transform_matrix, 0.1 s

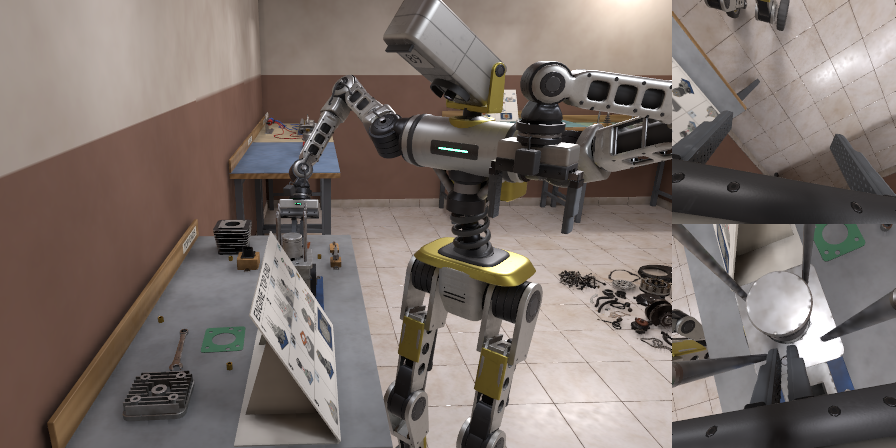R 194 -425 925, 36 30 -88, 63 -77 0, 9. L 330 270 1183, 0 0 -100, 0 100 0, 110. Base. Camera 1117 573 1431, -70 -64 -32, -68 73 0
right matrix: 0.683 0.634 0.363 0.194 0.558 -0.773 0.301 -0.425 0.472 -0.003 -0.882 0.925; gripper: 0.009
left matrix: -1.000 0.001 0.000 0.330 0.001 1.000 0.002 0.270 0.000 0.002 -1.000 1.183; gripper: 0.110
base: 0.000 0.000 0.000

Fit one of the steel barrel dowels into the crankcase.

right matrix: 0.682 0.634 0.364 0.193 0.558 -0.773 0.301 -0.424 0.473 -0.002 -0.881 0.926; gripper: 0.024
left matrix: -1.000 0.001 0.000 0.330 0.001 1.000 0.001 0.270 0.000 0.001 -1.000 1.183
